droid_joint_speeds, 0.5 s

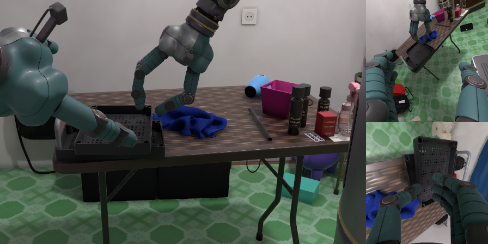R joints 7 58 -9 102 100 13 -154, 771 -148 123, 39 35 -85, 63 57 52, 32, tips 0 -31 232, 37 29 235, 0 29 235, -37 29 235. L joints 47 47 11 111 52 47 -96, 605 216 263, 31 -83 -45, -90 -10 -43, 202, tips 0 120 232, 37 -117 234, 0 -117 234, -37 -117 234. Torso joints 215. Camera -8 657 511, 59 -71 -37, -77 -64 1

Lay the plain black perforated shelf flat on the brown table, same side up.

[-0.12, 0.17, -0.20, -0.06, 0.24, 0.18, -0.13, 0.89, 0.000, 0.009, 0.000, 0.000, -0.007, 0.000, 0.000, -0.009, 0.000, 0.000, -0.007, 0.000, 0.00, 0.00, 0.00, 0.00, 0.00, 0.00, 0.00, 0.00, 0.000, 0.000, 0.000, 0.000, 0.000, 0.000, 0.000, 0.000, 0.000, 0.000, 0.000, 0.000, 0.000]
